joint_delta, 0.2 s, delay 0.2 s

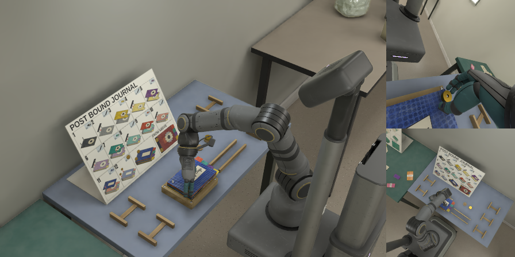R joints -61 21 -54 113 50 81 -137, 344 165 60, 0 0 -100, -55 84 0, 30, tips 12 18 105, 18 60 105, 4 60 105. Torso joints 458. Base. Camera -306 1083 1264, 44 -63 -64, -80 -60 4

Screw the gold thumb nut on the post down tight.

R492512490494500514483491t500507500i500496500m500495500 B500500500
